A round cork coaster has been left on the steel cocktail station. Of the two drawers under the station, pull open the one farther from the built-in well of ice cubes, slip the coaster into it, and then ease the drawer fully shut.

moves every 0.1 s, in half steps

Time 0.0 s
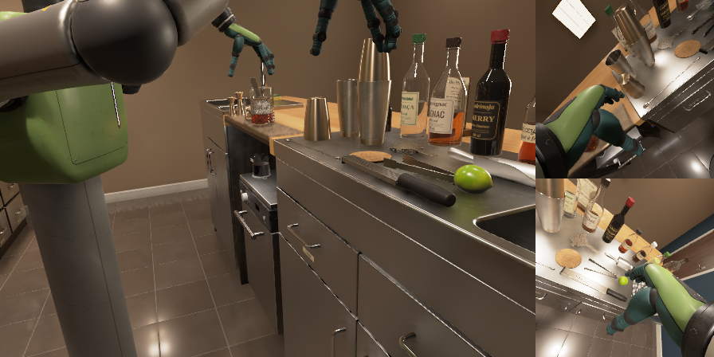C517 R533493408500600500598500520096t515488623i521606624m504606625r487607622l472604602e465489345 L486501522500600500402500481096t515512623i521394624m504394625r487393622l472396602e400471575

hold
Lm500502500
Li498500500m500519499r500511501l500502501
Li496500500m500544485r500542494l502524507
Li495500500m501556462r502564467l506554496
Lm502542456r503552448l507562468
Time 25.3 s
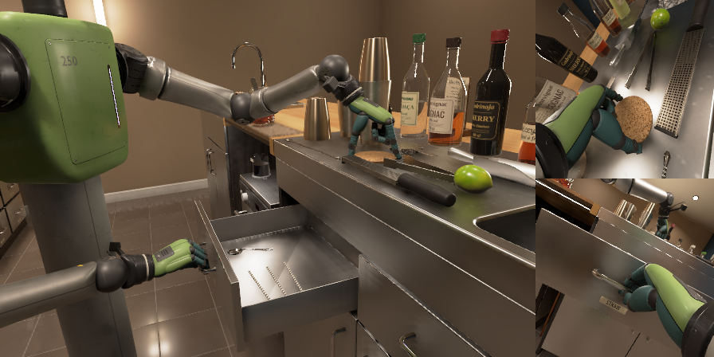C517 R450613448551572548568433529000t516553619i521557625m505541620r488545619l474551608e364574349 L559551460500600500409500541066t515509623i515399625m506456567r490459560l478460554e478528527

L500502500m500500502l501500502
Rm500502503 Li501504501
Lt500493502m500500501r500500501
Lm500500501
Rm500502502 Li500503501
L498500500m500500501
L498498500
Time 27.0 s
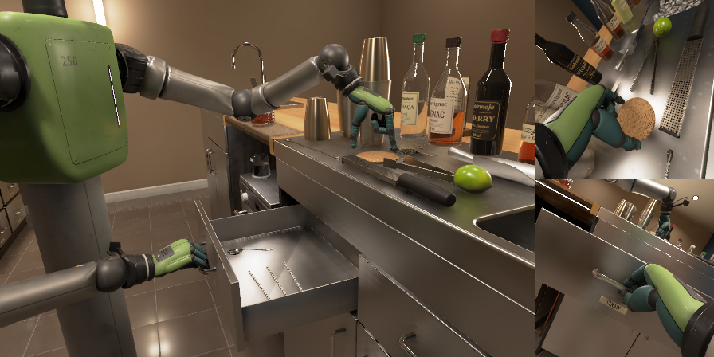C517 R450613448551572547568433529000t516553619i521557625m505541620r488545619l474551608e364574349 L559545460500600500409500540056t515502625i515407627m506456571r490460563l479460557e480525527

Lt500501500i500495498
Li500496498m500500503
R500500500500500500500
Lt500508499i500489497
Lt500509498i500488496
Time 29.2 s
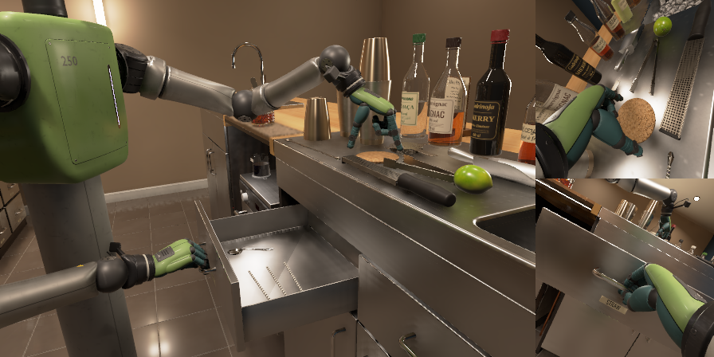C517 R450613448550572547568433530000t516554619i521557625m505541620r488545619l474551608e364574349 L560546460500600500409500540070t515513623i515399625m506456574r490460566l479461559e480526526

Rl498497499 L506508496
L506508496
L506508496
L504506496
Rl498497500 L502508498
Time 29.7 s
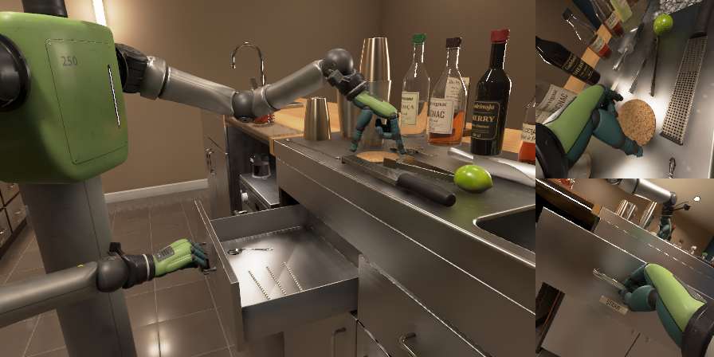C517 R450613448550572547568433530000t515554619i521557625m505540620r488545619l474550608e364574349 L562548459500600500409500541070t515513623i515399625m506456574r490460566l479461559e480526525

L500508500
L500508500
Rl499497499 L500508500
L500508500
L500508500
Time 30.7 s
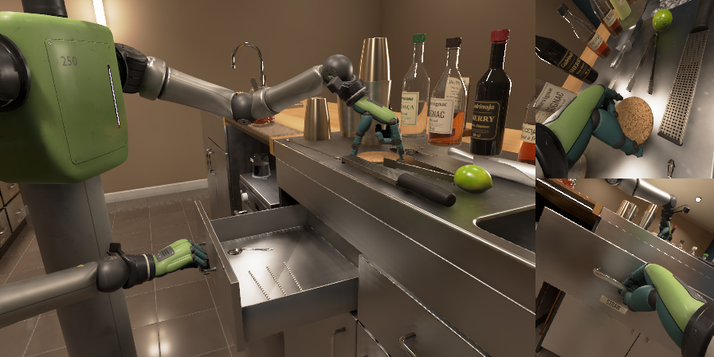C517 R450614448550573547567433532000t515554619i521557625m505540620r488545619l473550608e364574349 L562551459500600500409500540072t515513623i515396624m506456574r490460566l479461559e480528525

Lt501499501i501494498
Li500499500
hold
Lt500499500
Rm500504504 Li500501500
L498504500
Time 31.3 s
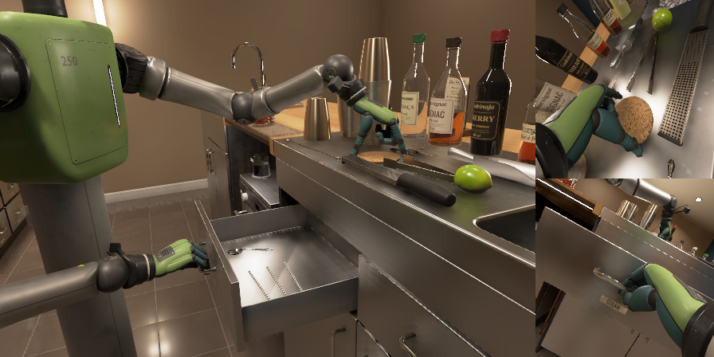C517 R450614448550573547567433532000t515554619i521557625m505540620r488545619l473550608e364574349 L562551459500600500409500541072t515512623i515394623m506456574r490460566l479461559e480528525

L498508500
L500512500
L500514500
Rl500497499
Lt501499501
hold
Lt502499500i501501500
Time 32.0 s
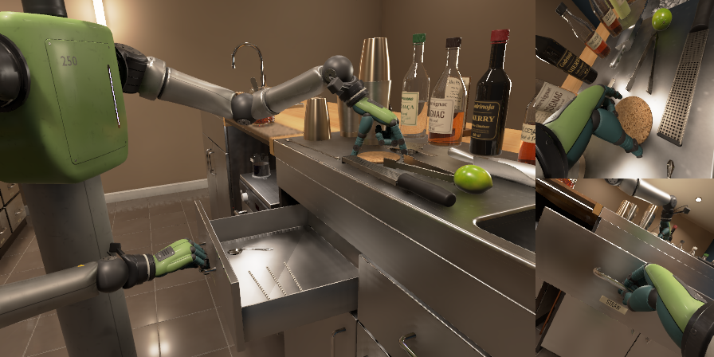C517 R450614448550573547567433532000t515554619i521557625m505540620r488545619l473550608e364574349 L562552459500600500409500540073t514513623i515394623m506456574r490460566l479461559e480528525

Lt502496501i501503501
L498516502t501492502i500509503
Rt506527481l499497499 Lt500491502
Rl500497499 L498518500i500509502
hold
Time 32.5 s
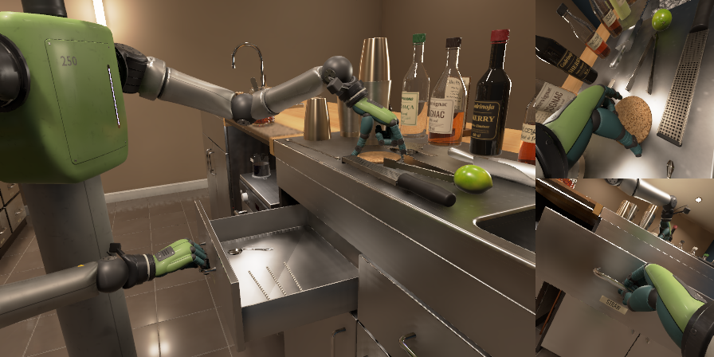C517 R450614448550573547567433532000t515554619i521557625m505540620r488545619l473550608e364574349 L562552459501600499409501540071t514511622i514395623m506456574r490460566l479461559e479528525

Rl499498499 L500518502
Rl499497499
hold
Lt501495503i501510503
Lt501491504i501514503m500500497r500500497l500500498
Rl499498499 Ll501500497
Lm500500497r500500497
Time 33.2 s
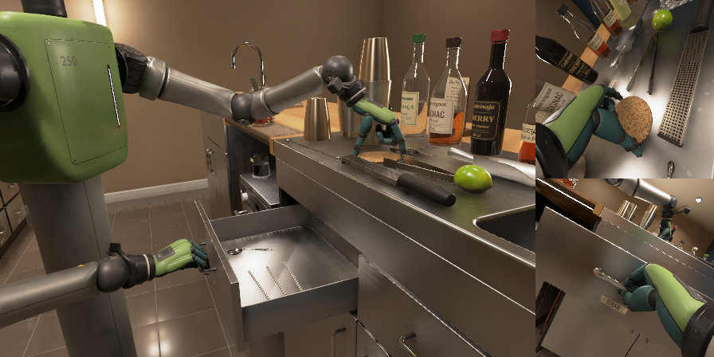C517 R450614448550573547567433532000t515554619i521557625m505540620r488545619l473549608e364574349 L562552459501600499409501541070t514512623i515398624m506456572r490460564l479461558e479528525

L498520502m500500497r500500497l501499497
hold
Rt507527481 Lm500500497r500500497
L498518502m500500497r500499498l500499498
Rm499505504
hold
Lm500500499r499499499
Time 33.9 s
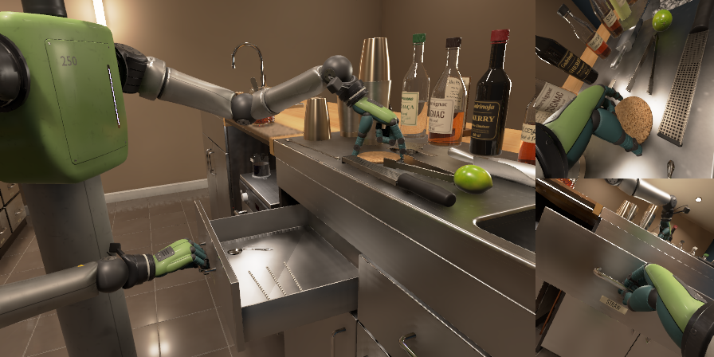C517 R450614448550573547567433532000t515554619i521557625m505540620r488545619l474550608e364574349 L562551459501600499409501540069t514511623i515399624m506456567r490459560l479459554e479528525

Rt507527481l498497499
hold
L498516502t500492502i500509502
L498512502t500493502i500508502m500500501l500500501
Rt508527481l498498500 L500510502r500500501l500501501
L500508500t501495502i500507502m500500502r500500502l500501502
L500504500m500500502
Rm500505504 Li500506501m500500502r500500502
L500502502m500500502l501500501
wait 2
Lt499496501i500505501m500500501r500501501l500500501
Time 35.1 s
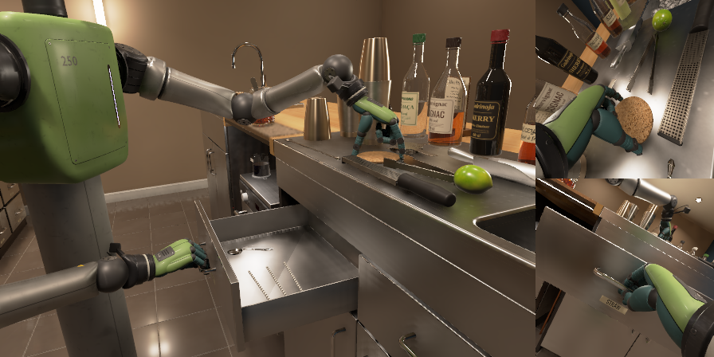C517 R450614448550573547567433532000t516554619i522557625m505540621r488545619l473550609e364574349 L562551459500600500409500541067t515510624i515400625m506456570r490459562l479460556e480528525

Rm500504503 L500500500
hold
L500498500
L500496500
L500492500
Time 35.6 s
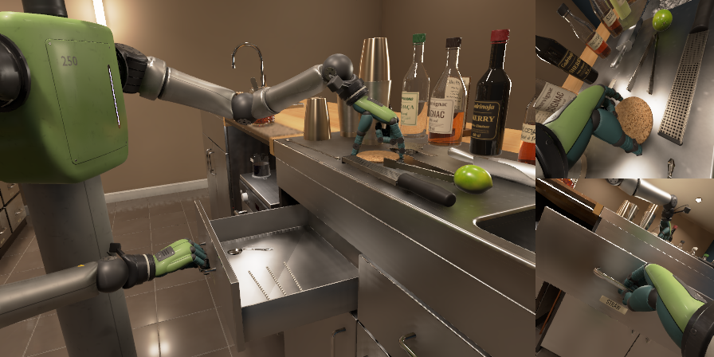C517 R450614448550573547567433532000t516554619i522557625m505540621r488545619l473550609e364574349 L562551459500600500409500540067t514511623i515401625m506456571r490460563l478460557e480528525

L500490500
L500488500
L500486498
L500480498
L500476500
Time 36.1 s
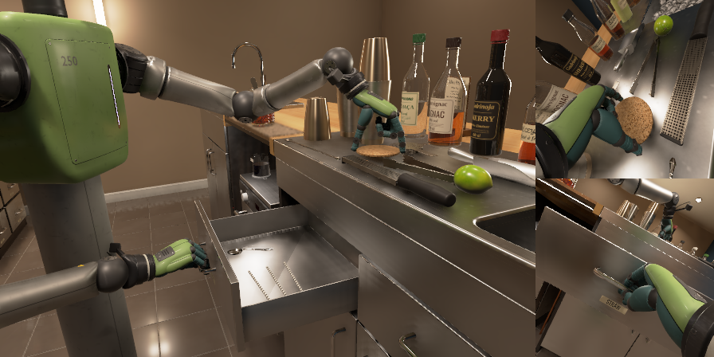C517 R450614448550573547567433532000t516554619i522557625m505540621r488545619l473550609e364574349 L562547459500600500409500540067t514511623i515401625m506456571r490460563l478460557e480526525

L500484500
hold
L500500500
hold
L498496500
L492482497
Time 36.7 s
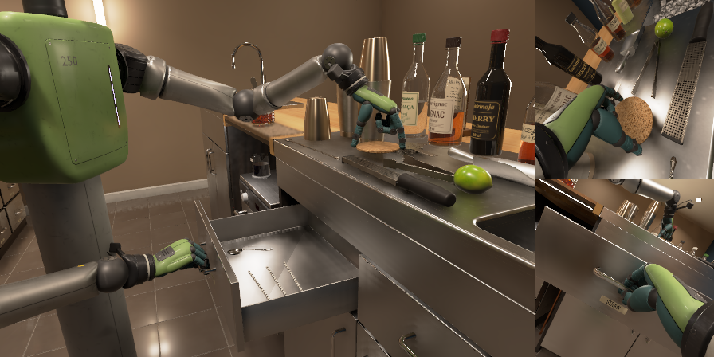C517 R450614448550573547567433532000t516554619i522557625m505540621r488545619l473550609e364574349 L561545459500600500409500540067t514511623i515401625m506456571r490460563l478460557e481525525

L480468494500502500500
Rt508528481 L451472488500506500500
L419484480500510500500
L402496476500512500500
Rt508528480 L398500474500512502500
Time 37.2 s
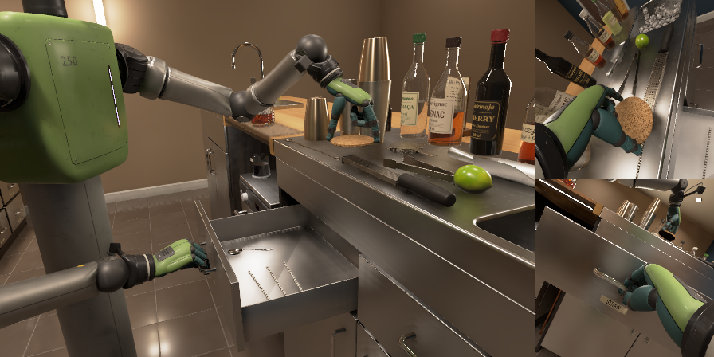C517 R450614448550573547567433532000t516555619i522557625m505541621r488545619l473550609e364574349 L542540454501600500412501547067t514511623i515401625m506456571r490460563l478460557e478526530

Rr501499500 L396500474500512502500e480508529
L398500474500510502500
L396502476500510502500
L394506476500510502500
L401522486
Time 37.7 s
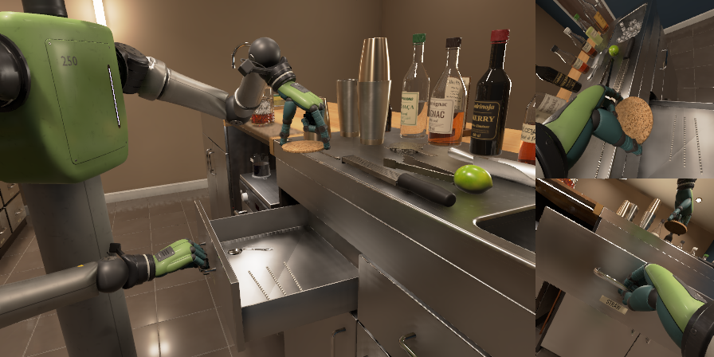C517 R450614448550573547567433532000t516555619i522557625m505541621r489544619l473550609e364574349 L517540449500600500416501555067t514511623i515401625m506456571r490460563l478460557e473529536

L406540499500498502500
Rt507527481m500499499l496498500 L430562519500486500500
L451582532500476500500
L471590542500472502500
Rt508527481 L482596549502470502500
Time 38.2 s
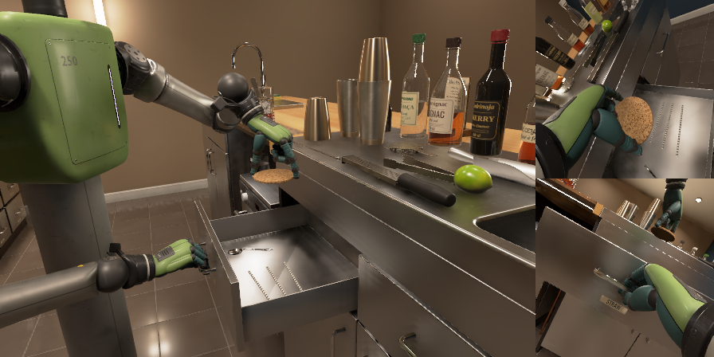C517 R450614448550573547567433532000t515555619i522557625m505541620r489544619l472551609e364574349 L499561455500600500408500539068t514511623i515401625m506456571r490460563l478460557e460537545

Rm500500501 L488596549500468500500
L488594549500466500500e445516532
L486596551502466500500e448512528
L488592547500468500500
L488596547500468500500
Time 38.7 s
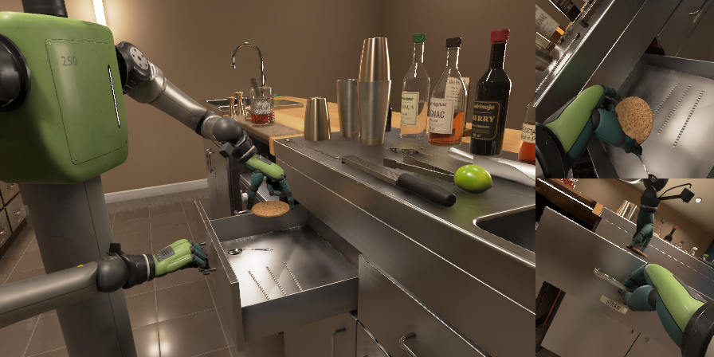C517 R450614448550573547567433532000t515555619i522557625m505540620r489544619l472551609e364574349 L496584468499600499401500511067t514511623i515401625m506456571r490460563l478460557e445542553

L488596547502470500500
L489598539502474500500
L494598528500482498500
Rl497497499 L495602518500488498500e477526490
L497590508
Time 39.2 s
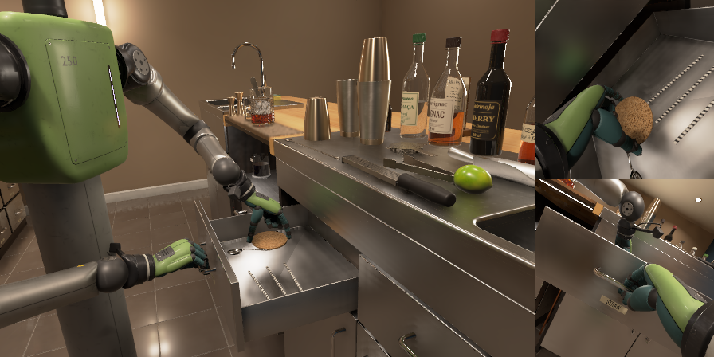C517 R450614448550573547567433532000t515555619i522557625m505540620r489544619l472551609e364574349 L493614477500600500401500490068t514511623i515401625m506456571r490460563l478460557e435548553

Rm500501501 L500570502
L498546500
L500520500
L500506500
hold
hold
